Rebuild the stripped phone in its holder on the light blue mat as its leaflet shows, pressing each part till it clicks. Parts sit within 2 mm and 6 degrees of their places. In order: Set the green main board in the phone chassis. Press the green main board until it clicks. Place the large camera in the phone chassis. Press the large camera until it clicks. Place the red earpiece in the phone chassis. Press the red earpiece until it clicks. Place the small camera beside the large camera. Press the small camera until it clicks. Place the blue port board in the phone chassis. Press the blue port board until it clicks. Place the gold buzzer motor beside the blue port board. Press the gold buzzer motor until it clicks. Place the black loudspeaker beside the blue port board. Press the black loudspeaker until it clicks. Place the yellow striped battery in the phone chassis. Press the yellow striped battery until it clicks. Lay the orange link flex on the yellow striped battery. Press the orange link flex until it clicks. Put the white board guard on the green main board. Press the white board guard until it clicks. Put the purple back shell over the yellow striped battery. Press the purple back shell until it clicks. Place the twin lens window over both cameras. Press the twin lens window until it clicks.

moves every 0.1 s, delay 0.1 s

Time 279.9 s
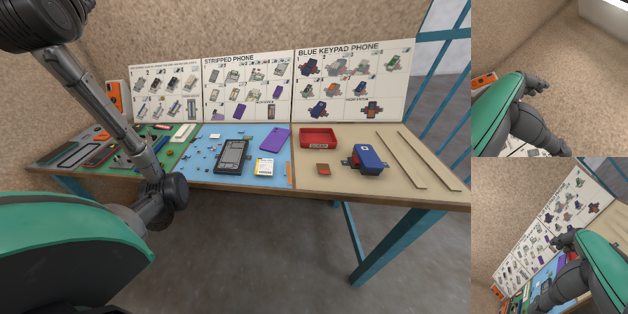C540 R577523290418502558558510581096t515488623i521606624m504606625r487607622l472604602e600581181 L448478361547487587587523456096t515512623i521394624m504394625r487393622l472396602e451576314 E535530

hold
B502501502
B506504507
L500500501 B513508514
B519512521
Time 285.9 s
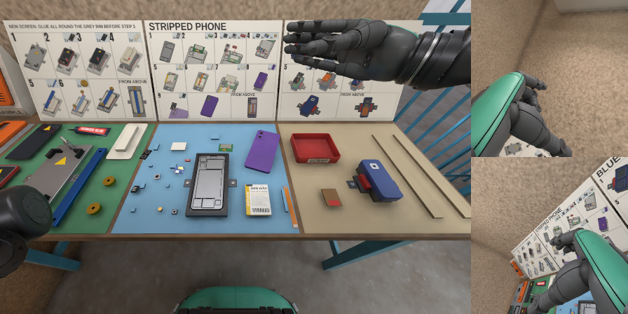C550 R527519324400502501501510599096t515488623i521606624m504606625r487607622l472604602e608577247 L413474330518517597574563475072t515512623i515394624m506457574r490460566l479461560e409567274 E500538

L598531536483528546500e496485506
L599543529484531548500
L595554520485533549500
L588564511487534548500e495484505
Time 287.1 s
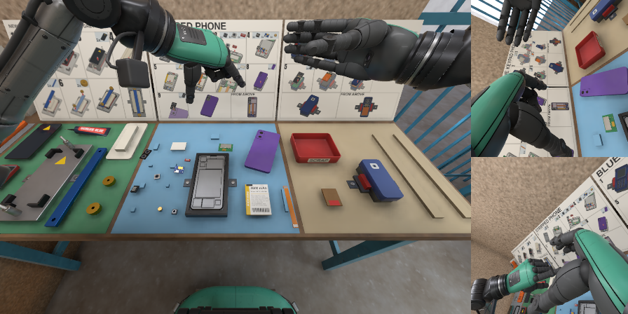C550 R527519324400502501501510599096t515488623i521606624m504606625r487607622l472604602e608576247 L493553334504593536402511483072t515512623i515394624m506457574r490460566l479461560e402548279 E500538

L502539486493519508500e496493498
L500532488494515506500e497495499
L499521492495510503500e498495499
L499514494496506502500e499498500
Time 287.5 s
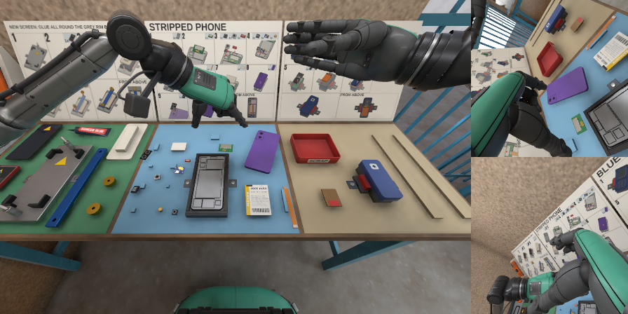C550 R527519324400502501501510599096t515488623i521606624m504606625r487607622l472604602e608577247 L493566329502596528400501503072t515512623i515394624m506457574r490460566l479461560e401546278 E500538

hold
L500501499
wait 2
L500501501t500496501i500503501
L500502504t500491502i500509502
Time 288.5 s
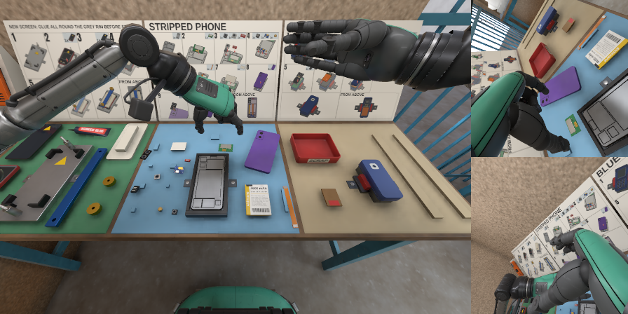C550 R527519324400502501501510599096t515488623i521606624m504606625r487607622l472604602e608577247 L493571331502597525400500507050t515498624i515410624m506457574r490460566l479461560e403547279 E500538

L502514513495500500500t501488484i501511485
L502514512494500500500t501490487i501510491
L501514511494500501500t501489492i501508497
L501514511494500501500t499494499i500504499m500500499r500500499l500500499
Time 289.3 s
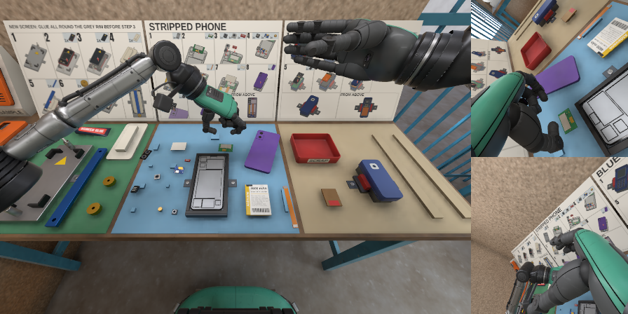C550 R527519324400502501501510599096t515488623i521606624m504606625r487607622l472604602e608577247 L494582339500600509400500507021t517479607i517428607m506457574r490459566l478461559e411550284 E500538

L501516508495500501500t500499500i500500501m500499500r500501500l501500501
L501517507496500501500m500500501l500500501
L501517505497500500500r500500501
L501516504
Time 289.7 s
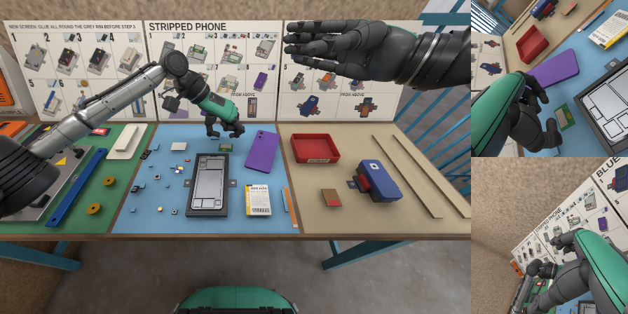C550 R527519324400502501501510599096t515488623i521606624m504606625r487607622l472604602e608577247 L495590343499600502400499507017t517476606i517431608m506456574r490460566l479461559e416553286 E500538

L500514503499499500500
L500511502
L500508500500500500500
L500505500
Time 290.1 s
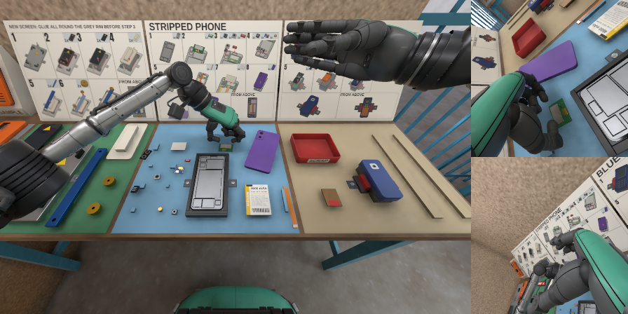C550 R527519324400502501501510599096t515488623i521606624m504606625r487607622l472604602e608577247 L495595344499600500400499506019t517477606i517430608m506457575r490460566l478461560e417555286 E500538

hold
hold
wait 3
L500499500e498496501
hold
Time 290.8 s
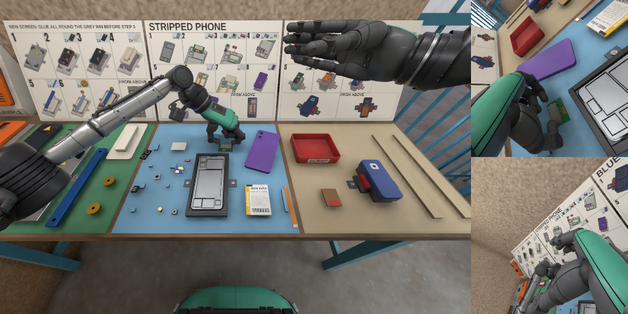C550 R527519324400502501501510599096t515488623i521606624m504606625r487607622l472604602e608577247 L495596344499600500400499507019t517477606i517430608m506457575r490460566l478461560e417555286 E500538

hold
hold
L499502499
L499506498500500501500
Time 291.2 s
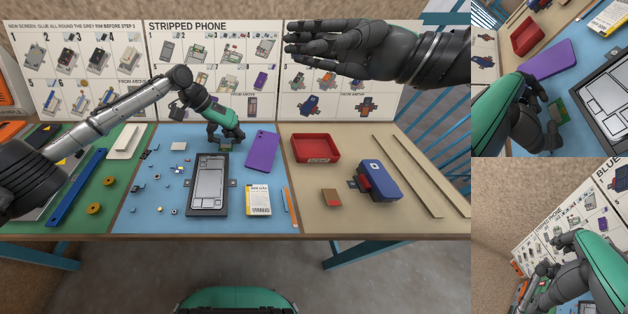C550 R527519324400502501501510599096t515488623i521606624m504606625r487607622l472604602e608576247 L495596344499600500400499507019t517477606i517430608m506457575r490460566l478461560e417554286 E500538

L499508498
L500508499
L500506500
hold
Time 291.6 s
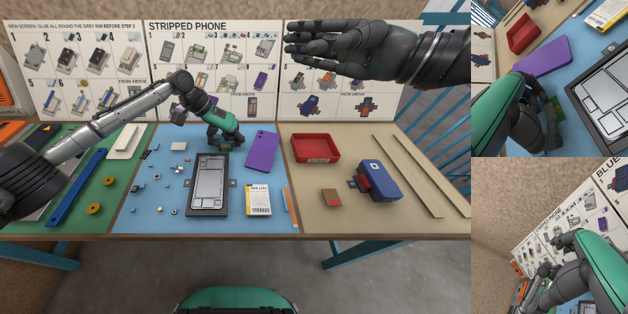C550 R527519324400502501501510599096t515488623i521606624m504606625r487607622l472604602e608576247 L495599343499600500400499507019t517477606i517430608m506457575r490460566l478461560e417555285 E500538

L500501500
Li500499500
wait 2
Lt501495500i500504500
hold
Lt500497500i500504501
Lt500499500i500501500m500500499
Lt500497499i500503499m500500497r500500498l501500498
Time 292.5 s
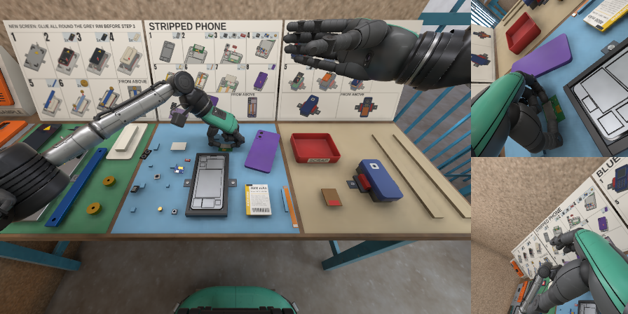C550 R527519324400502501501510599096t515488623i521606624m504606625r487607622l472604602e608576247 L495600343499600500400499507017t517476607i517431608m506457574r490460566l478461560e417555285 E500538

Lt501496498i501504498r500500497
L500500500t501495498i501505498m500500497l501500497
Lm500500497r500500497
Lm500500497r500500497l501500497
Lm500500497r500500497
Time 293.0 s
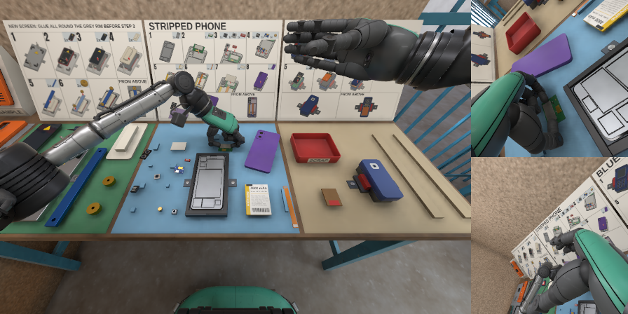C550 R527519324400502501501510599096t515488623i521606624m504606625r487607622l472604602e608576247 L495600343499600500400499507017t517476607i517431607m506457570r490460562l479461556e417555285 E500538

hold
L500498499m500500497r500500497l500500498
L500496499
L499490498t500495498m500500497l500499498
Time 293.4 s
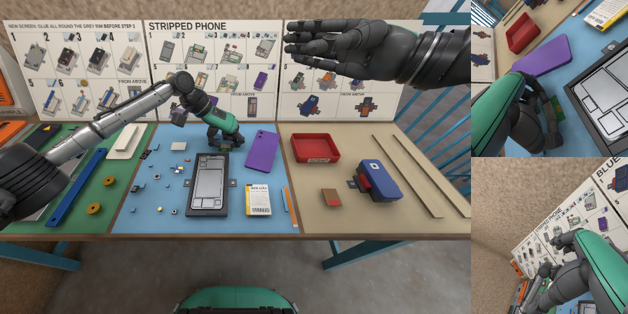C550 R527519324400502501501510599096t515488623i521606624m504606625r487607622l472604602e608576247 L495599343499600500400499507017t517476607i517431607m506457566r491460559l479461553e417555285 E500538

L498484495m500499497r499499498
L496479488500499500500
L493478479500498500500
L491482471500497500500m500499499r500498499l500499499
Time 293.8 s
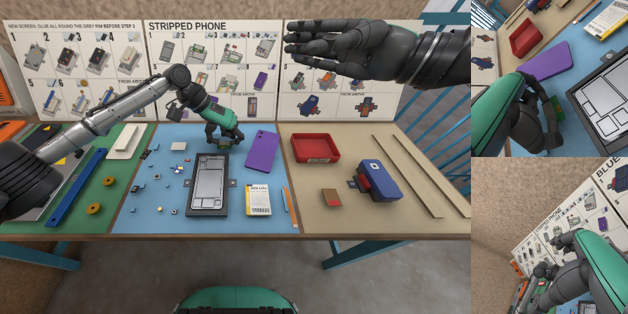C550 R527519324400502501501510599096t515488623i521606624m504606625r487607622l472604602e608576247 L494594341499600500400499506017t518476606i517431607m506456563r490460557l479460552e414554285 E500538

L489490466500497500500
L489499467500497500500
L491505473499497500500
L494509482
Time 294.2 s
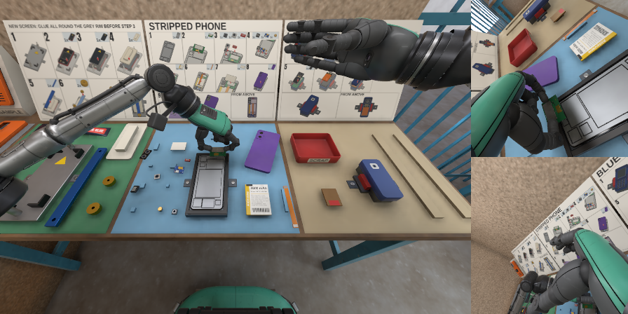C550 R527519324400502501501510599096t515488623i521606624m504606625r487607622l472604602e608577247 L489589327499600501400499501018t518476606i517431607m506455562r490458556l479459551e402554276 E500538

L497509491e493499494
L499506496
L500502499
hold
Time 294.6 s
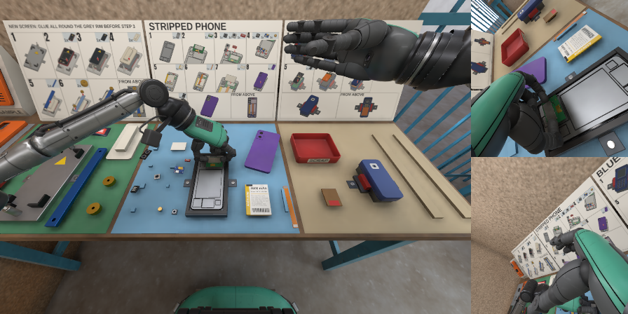C550 R527519324400502501501510599096t515488623i521606624m504606625r487607622l472604602e608577247 L488592323499600500400499500018t518476606i517431607m506455562r490458556l479459551e400554274 E500538

hold
hold
L500501500500501500500
L500503501
L500504501500501500500
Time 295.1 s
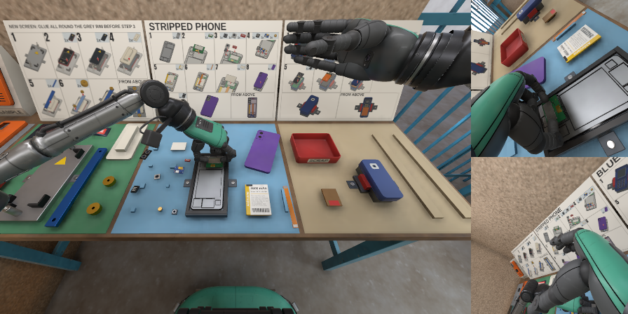C550 R527519324400502501501510599096t515488623i521606624m504606625r487607622l472604602e608577247 L488593323499600500400499501018t518476606i517431607m506455562r490458556l479459551e400554275 E500538

L500504500
hold
L500502500
hold
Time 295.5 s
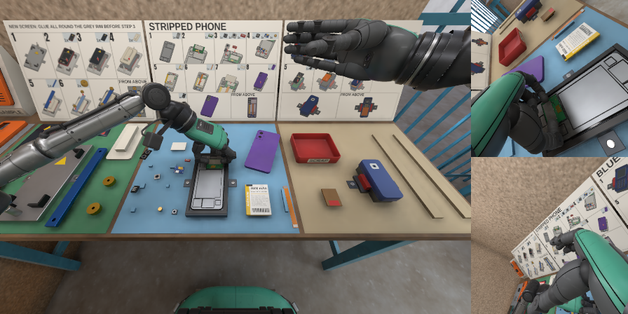C550 R527519324400502501501510599096t515488623i521606624m504606625r487607622l472604602e608577247 L488594323499600500400499502018t518476606i517431607m506455562r490458556l479459551e400554275 E500538

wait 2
L500500499t499497499i500503499
Lt499500500i500501500
L500500500t500501500i500499500
L500499500t500502500i500498500
L500498500t500503500i500497500
L500496500
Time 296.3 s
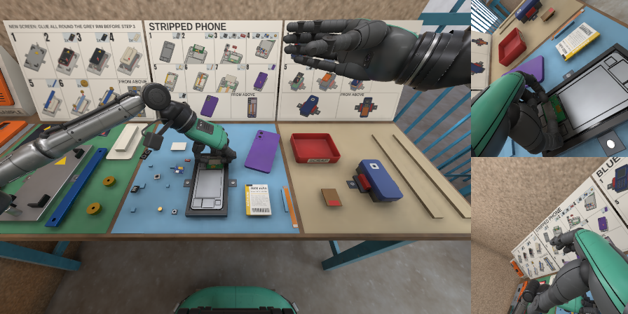C550 R527519324400502501501510599096t515488623i521606624m504606625r487607622l472604602e608577247 L488594324499600500400499502019t517477606i517431607m506455562r490458556l479459551e400555275 E500538

L500495500t500501500m500501505r500500503l500500503
L500495500m500502507r500501504l500501503
Lm500502507r500502507l500502506
Lm500500506
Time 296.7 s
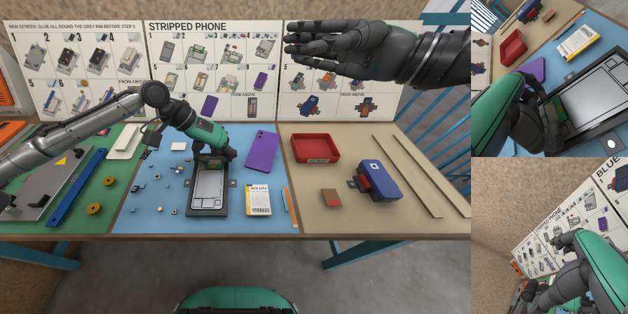C550 R527519324400502501501510599096t515488623i521606624m504606625r487607622l472604602e608577247 L488593324499600500400499502022t517479606i517428607m506456567r490458559l478459553e400554275 E500538

Lm500500505r500501505l500501504
Lr500500502
Lt500497500i500502500r500500502l501500502
L500500498t500495500i500505500
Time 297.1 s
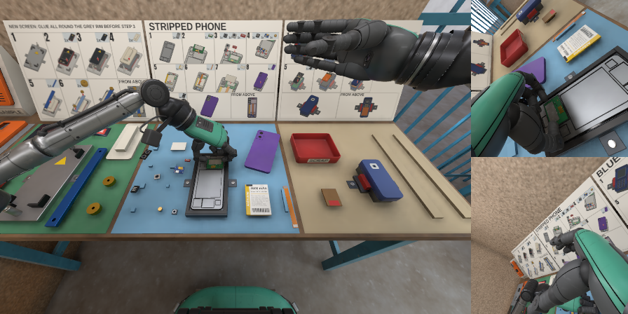C550 R527519324400502501501510599096t515488623i521606624m504606625r487607622l472604602e608577247 L488593324499600500400499502021t517479606i517428607m506457574r490460565l478461559e400554275 E500538

hold
L499500498t500497500i500505501
Lt500498500i500505501
Lt500498500
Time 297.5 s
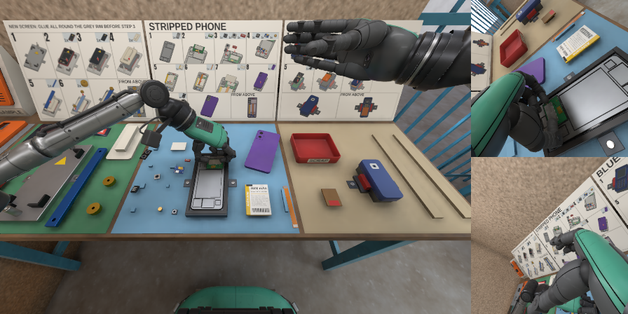C550 R527519324400502501501510599096t515488623i521606624m504606625r487607622l472604602e608577247 L488593323499600500400499502013t517473607i517434608m506457574r490460566l479461560e400554274 E500538

Lt500498500
Lt500497500i500501499
L500500500t500501500i500502499
L500503500t501499499i501504498m500500499r500500499l500500499
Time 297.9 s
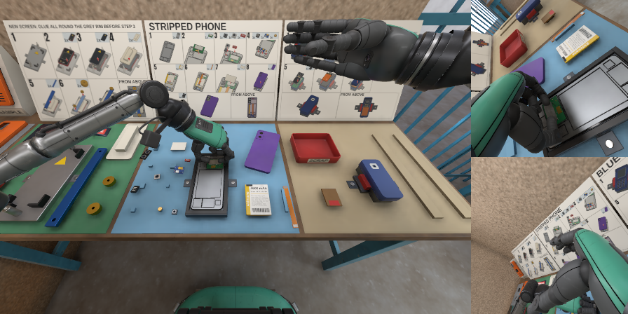C550 R527519324400502501501510599096t515488623i521606624m504606625r487607622l472604602e608577247 L488593323499600500400499502009t517471607i518437608m506457574r490460566l479461560e400554274 E500538

L500506500t500500499i500501500m500499500r499500500l499500500
L500508500t500497499i500502499r500500499l500500499
L500508500t500498501i500498501m500500501r500500501l500500501
L500510500
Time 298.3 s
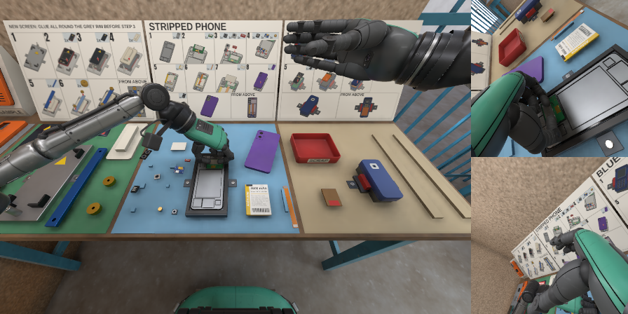C550 R527519324400502501501510599096t515488623i521606624m504606625r487607622l472604602e608577247 L488594323499600500400499502007t517470606i518439606m506456574r490460566l478461559e400555274 E500538

L500512500t500499500i500500501r500499500l501500500
Lt500497499i500503500m500500497r500500497l500500498
L500511499t500496499l501500497
Lm500500497r500500497
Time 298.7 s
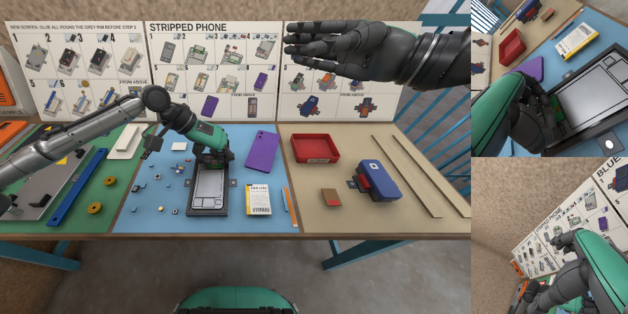C550 R527519324400502501501510599096t515488623i521606624m504606625r487607622l472604602e608577247 L489595324500600501400500502003t518467604i519440605m506457572r490460565l479461559e400555275 E500538

Lt501499501i500500502m500500497r500500497l501499497
L498509499t500500501l500500498
L498504499t500502502i499498503m500500499r500500499l500500499
L498498499t500504502i499496503m500500502r500500502l500500502
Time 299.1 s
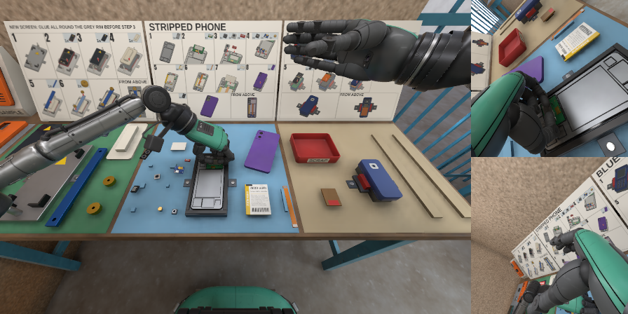C550 R527519324400502501501510599096t515488623i521606624m504606625r487607622l472604602e608577247 L489595324500600501400500501001t518465604i519441604m506457569r490460561l479461555e400555275 E500538

L498493499t500505503i499494503m500499504l500500502
L499490499r500500502
L500491499t500502501m500500502r500500502l500500502
Lt500501500m500500502r500500502
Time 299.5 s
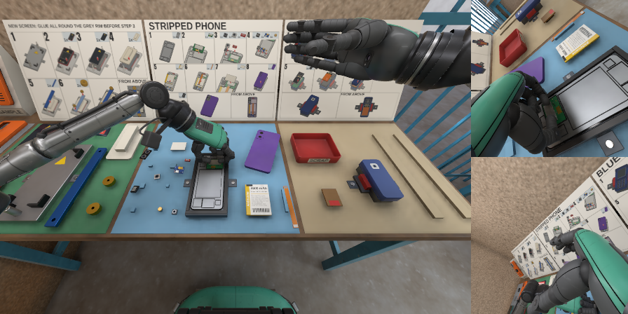C550 R527519324400502501501510599096t515488623i521606624m504606625r487607622l472604602e608576247 L488593323499600500400499502009t517470606i518436607m506456572r490460563l479461557e400554274 E500538

Ll500500502
Lm500500501r500500501
hold
hold
L497496499
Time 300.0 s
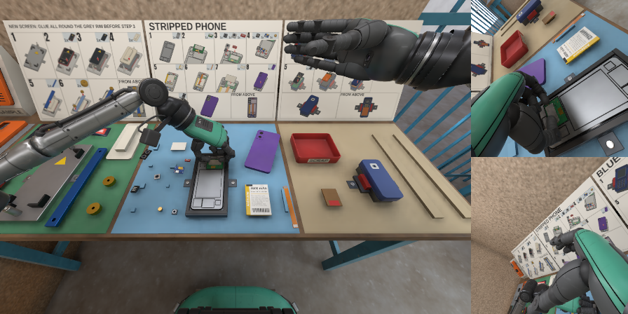C550 R527519324400502501501510599096t515488623i521606624m504606625r487607622l472604602e608576247 L488592323499600500400499502010t518470606i518435608m506456574r490460566l478461560e400554274 E500538

L493492499
L485490497500498500500
L476491494500496500500
L466493492500494500500
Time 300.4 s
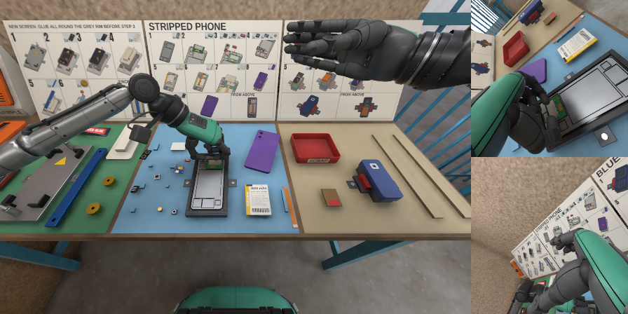C550 R527519324400502501501510599096t515488623i521606624m504606625r487607622l472604602e608577247 L482588322499600500400499499010t518470606i518435608m506456574r490460566l479461560e396552271 E500538

L459496491500493500500
L455501490500492500500e470486465
L455504490500491500500e472484463
L456508490500492500500e476485462
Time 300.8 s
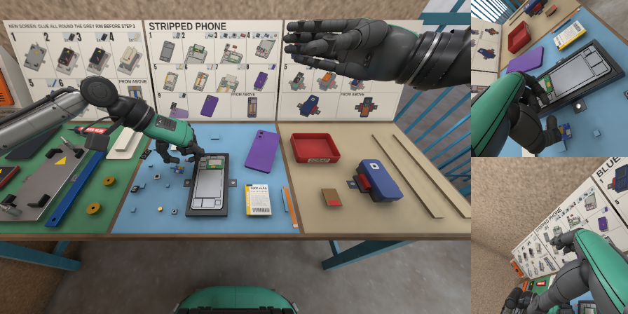C550 R527519324400502501501510599096t515488623i521606624m504606625r487607622l472604602e608576247 L465588318499600501401499487010t518470606i518435608m506456574r490460566l479461560e384547257 E500538

L460512491500493500500e482486466
L468516493500495501500
L478518495499497500500
L488516498
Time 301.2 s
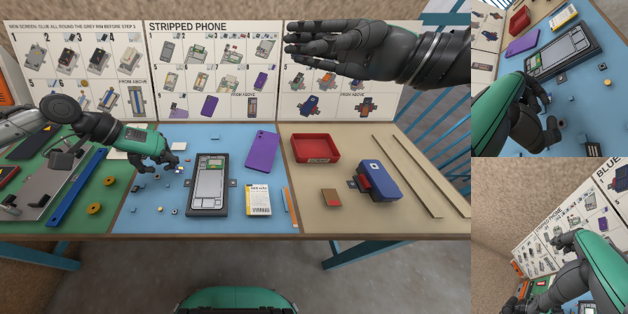C550 R527519324400502501501510599096t515488623i521606624m504606625r487607622l472604602e608577247 L451594315499600501402499480010t518470606i518435608m506456574r490460566l479461560e378543246 E500538

L494512499
L498506500
hold
hold
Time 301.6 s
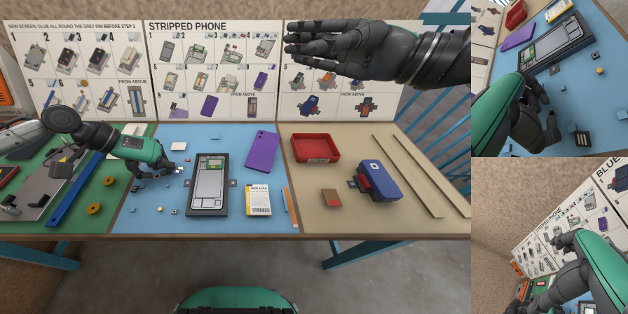C550 R527519324400502501501510599096t515488623i521606624m504606625r487607622l472604602e608577247 L449597315499600500402499480010t518470606i518435608m506456574r490460566l479461560e378543245 E500538

hold
L500502500
L499504500
L499504500
L499504500
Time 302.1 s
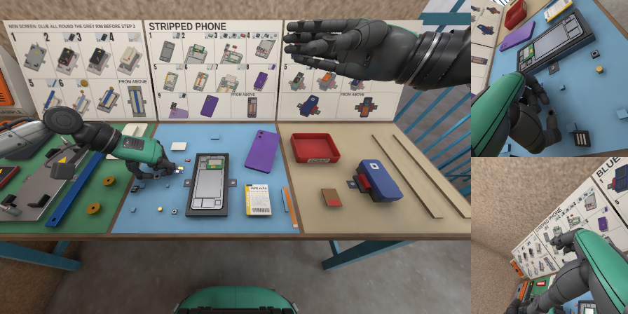C550 R527519324400502501501510599096t515488623i521606624m504606625r487607622l472604602e608577247 L449599315499600500402499480010t518470606i518435608m506456574r490460566l479461560e378543245 E500538

L500503500
hold
L500500500500500501500
L500500500
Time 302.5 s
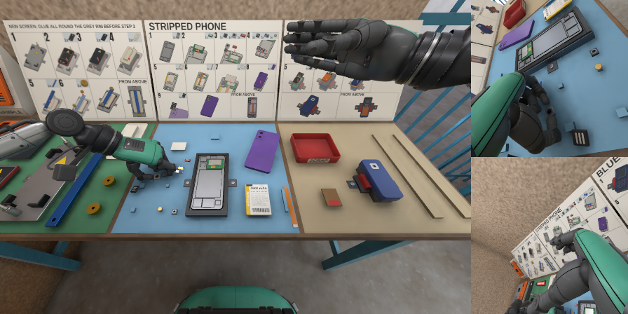C550 R527519324400502501501510599096t515488623i521606624m504606625r487607622l472604602e608577247 L449599315499600500402499480010t518470606i518435608m506456574r490460566l479461560e378543245 E500538

hold
hold
Lt500495500i500505500
hold
Li500505500
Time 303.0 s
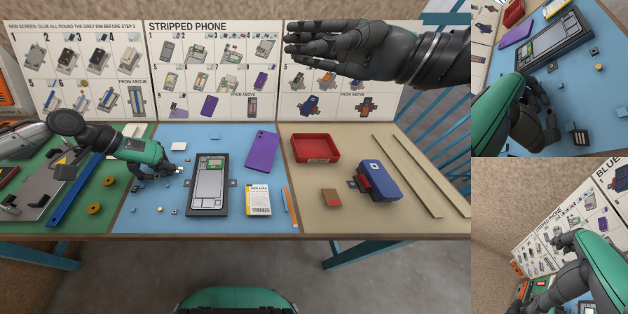C550 R527519324400502501501510599096t515488623i521606624m504606625r487607622l472604602e608577247 L449599315499600500402499480005t518467606i518439608m506456574r490460566l479461560e378543245 E500538

Li501505500
Lt500502499i500501499
Lt500500498i500503498m500500499r500500499l500500499
Lt500498498i500502498m500500497r500500497l501500497
